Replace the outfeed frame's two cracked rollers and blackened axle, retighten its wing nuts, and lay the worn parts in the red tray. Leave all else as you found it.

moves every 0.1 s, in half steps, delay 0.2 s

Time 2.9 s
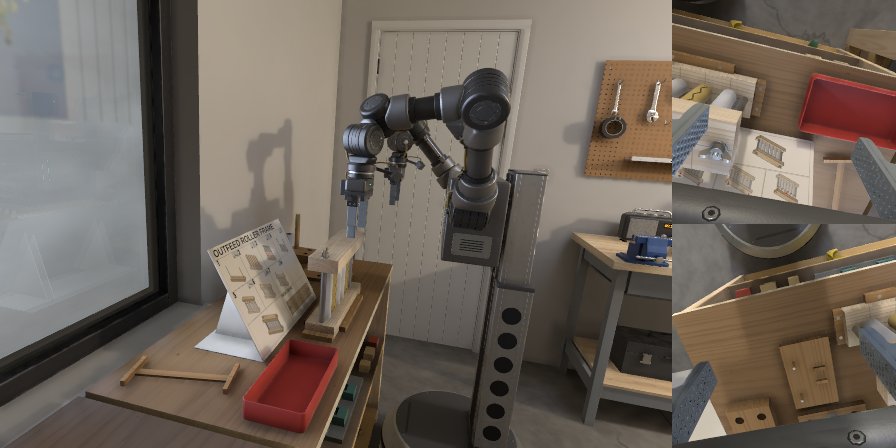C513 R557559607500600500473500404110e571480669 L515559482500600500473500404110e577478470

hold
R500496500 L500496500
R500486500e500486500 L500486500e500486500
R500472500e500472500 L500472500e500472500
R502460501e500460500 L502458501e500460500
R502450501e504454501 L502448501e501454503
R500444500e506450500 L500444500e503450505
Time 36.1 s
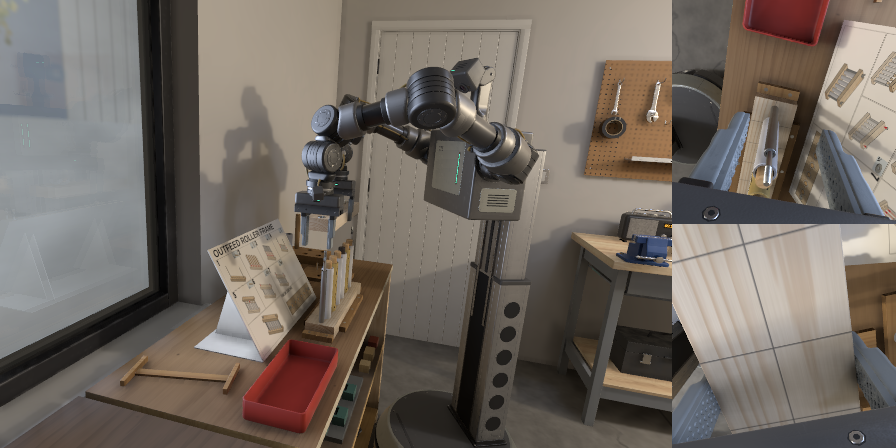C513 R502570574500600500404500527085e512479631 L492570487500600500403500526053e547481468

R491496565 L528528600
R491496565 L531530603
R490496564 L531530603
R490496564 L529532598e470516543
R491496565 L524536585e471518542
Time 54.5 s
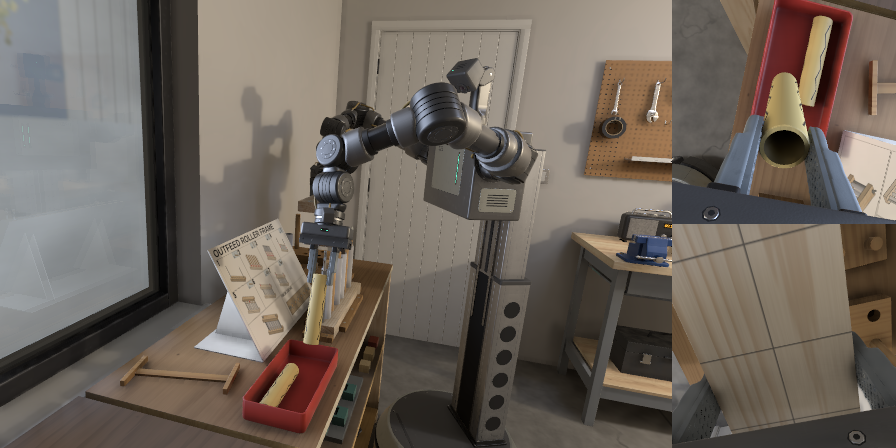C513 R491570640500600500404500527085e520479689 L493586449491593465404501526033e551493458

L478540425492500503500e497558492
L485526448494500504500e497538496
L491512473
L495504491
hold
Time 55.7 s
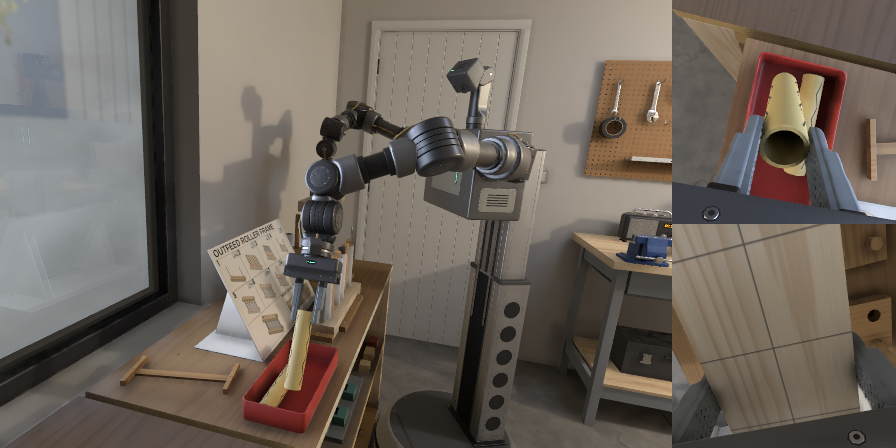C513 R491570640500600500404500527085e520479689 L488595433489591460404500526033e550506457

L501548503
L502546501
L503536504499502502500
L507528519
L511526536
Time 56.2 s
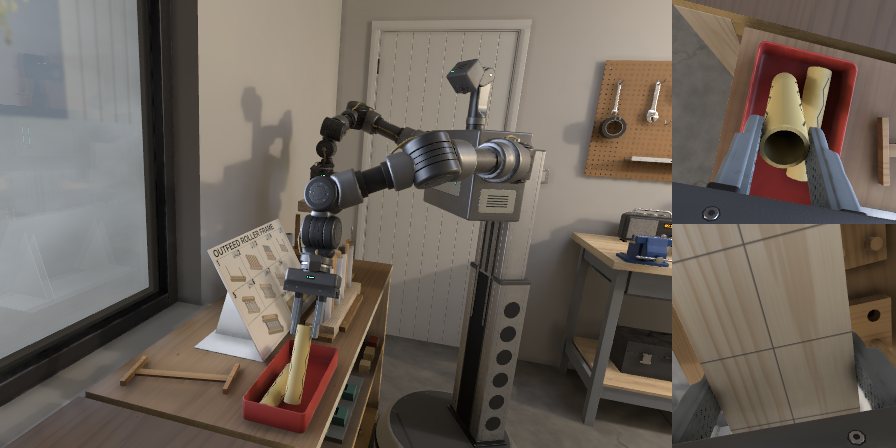C513 R491570640500600500404500527085e520479689 L488605433489591460404500526033e549514457

L513530546
L516540550
L515550547
L513556542
L512560535
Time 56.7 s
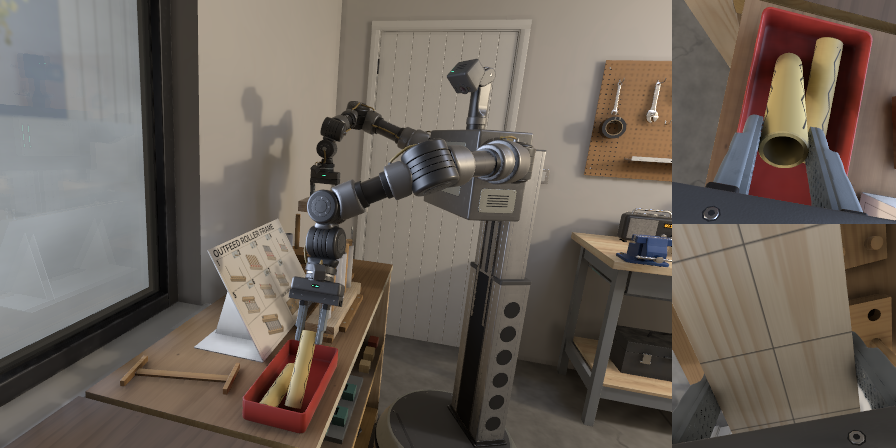C513 R492570640500600500404500527085e520479689 L491613443488590459404500527033e548518458

L510560529
L509552522
L506546516
L502540510
L504540506
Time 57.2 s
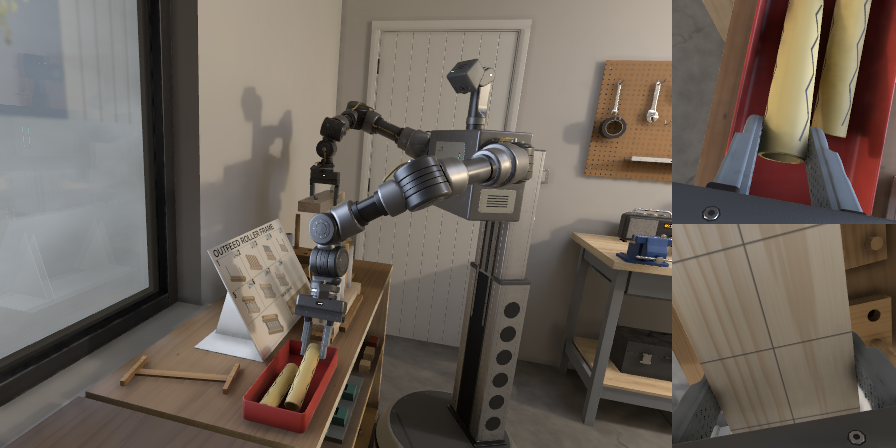C513 R491570640500600500404500527085e520479689 L493627450488590459404500527033e546527462

L503534504
L503528504
L501516503
hold
hold
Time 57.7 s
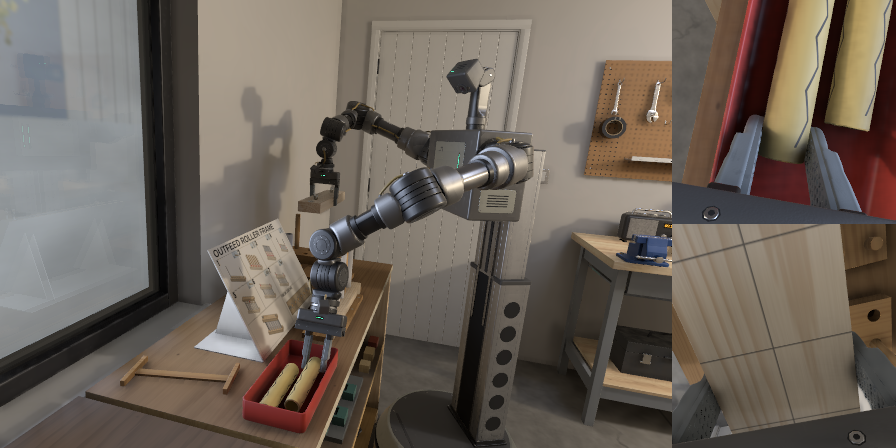C513 R491570640500600500404500527085e520479689 L493635452488590459404500527032e546533465

hold
L501500498501500498510
L501500498501500498509
hold
hold
L500492500
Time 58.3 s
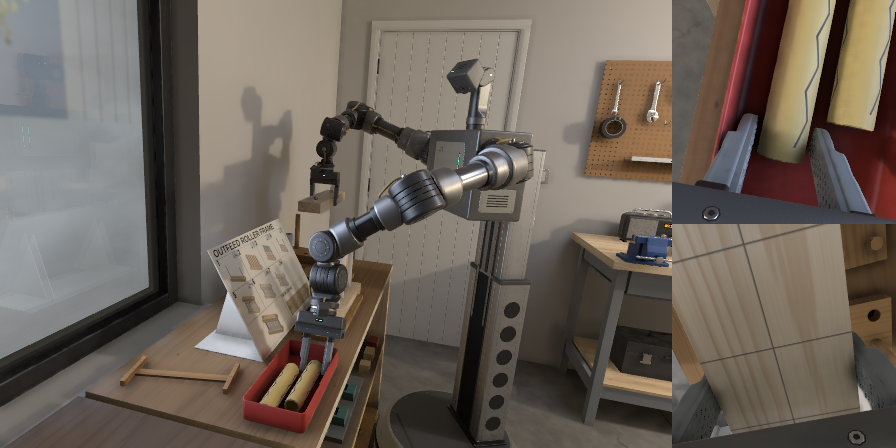C513 R491570640500600500404500527085e520479689 L493636452489591459404501527041e545533465

L500480500
L502456501e502464487
L505430504e506446478
L511412519502500501500e508436475
L521408539507500499500
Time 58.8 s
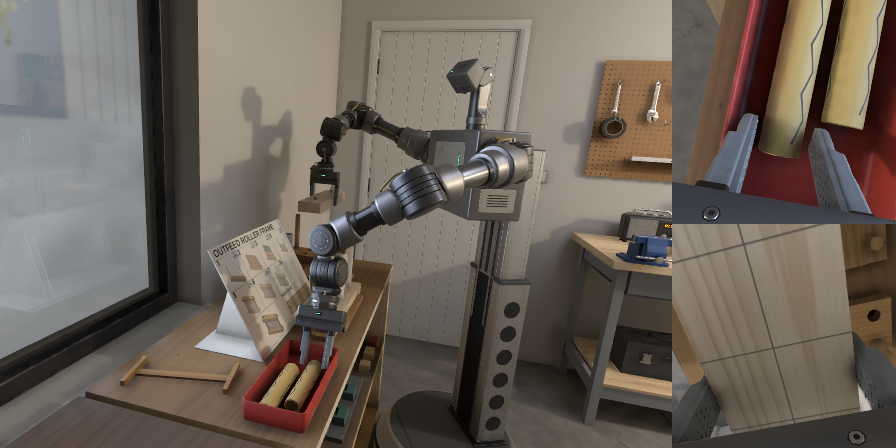C513 R491570640500600500404500527085e520479689 L493628452489591459404500527041e546527463

L531412557511500496500
L536416568512498494500
Re502496501 L537420575512500494500e500428500
L538420578512500497500e495410511
L540420579513500495500e499412511
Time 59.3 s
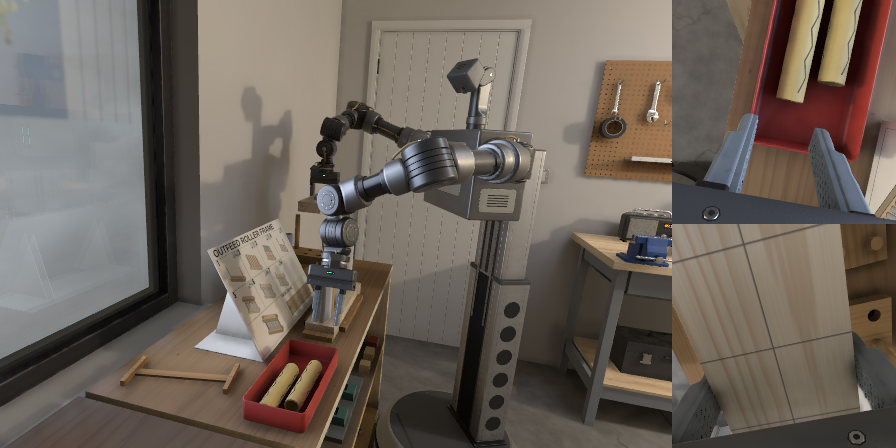C513 R491570640500600500404500527085e520479689 L500606466490594466404500527041e548511458

L541426582513498495500e499420517
L539438590512498494500e493436523
L536454601512500494500e482446538
L535472608513500495500e478456547
L533478613513500495500
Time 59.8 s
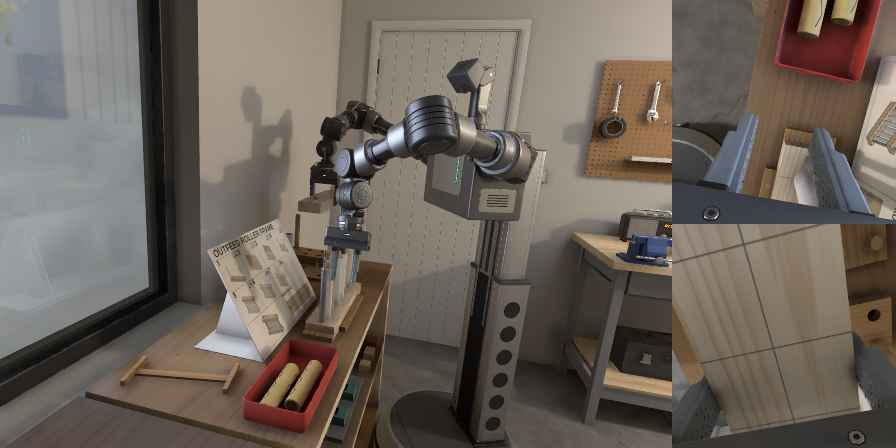C513 R491570640500600500404500527085e520478689 L510589487493597476404499527041e547493463

L533482616514500493500
L532480615513500495500
L524476613513498495500
L510470613513500495500e473480562
L494468615513500495500
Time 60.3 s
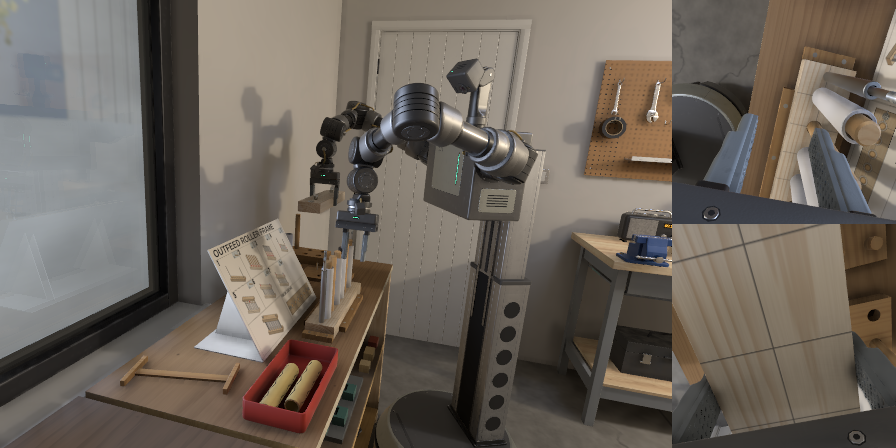C513 R491570640500600500404500527085e520479689 L517584515496599486404500527041e540487475

L480476612513500495500
L471492608513500495500
L467512597512500497500
L471532579510500498500
L480548550507500499500
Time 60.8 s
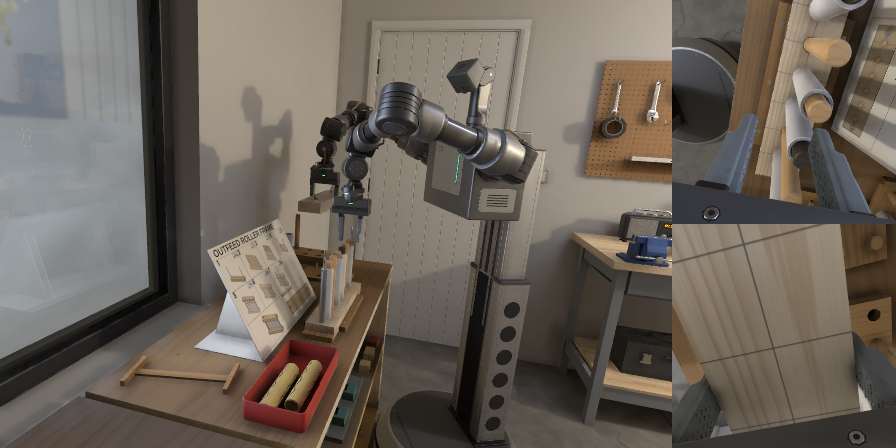C513 R491570640500600500404500527085e520478689 L512580543500600497404500527041e533487493

L492552525e485534526
L498544508
L499528502
hold
hold
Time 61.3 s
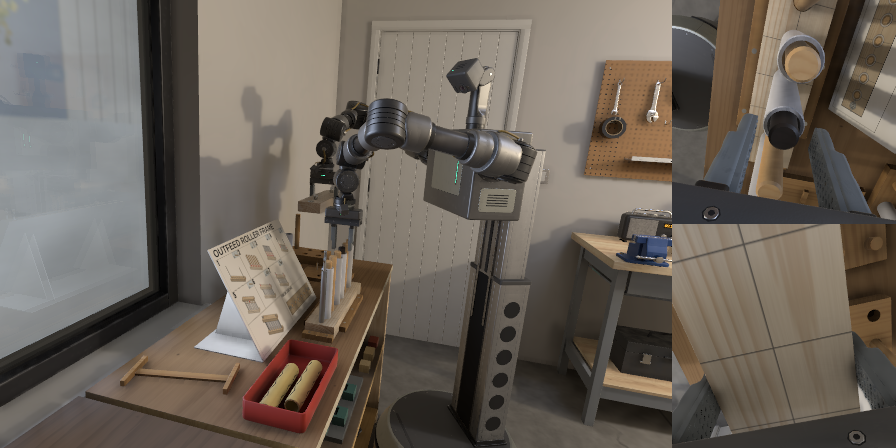C513 R491570640500600500404500527085e520478689 L509591550500600500404500527041e529495499

hold
L503498499500500500471
hold
hold
L501500498
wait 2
